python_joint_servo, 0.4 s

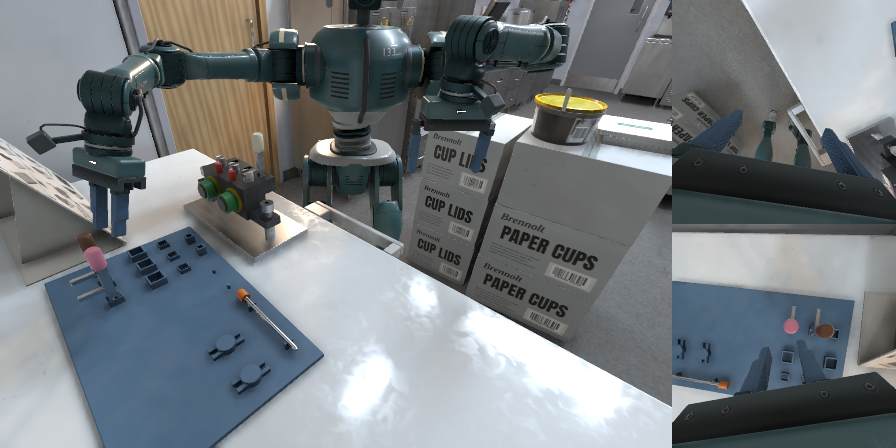R joints 100 55 -99 65 -98 76 40, 603 -476 167, 30 -17 -94, -48 -88 1, 36. L joints 108 25 -95 80 -75 95 -125, 515 110 234, 0 0 -100, 0 -100 0, 110. Torso joints 409. Base. Camera 1092 -125 498, -83 5 -56, 5 100 2
right.servo_j([1.739, 0.957, -1.729, 1.132, -1.704, 1.325, 0.697])
right.gripper.move(0.036)
left.servo_j([1.877, 0.437, -1.659, 1.392, -1.307, 1.661, -2.187])
left.gripper.move(0.110)
torso.move(0.409)
base.move(0.000, 0.000, 0.000)

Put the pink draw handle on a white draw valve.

right.servo_j([1.714, 0.923, -1.718, 0.999, -1.680, 1.306, 0.597])
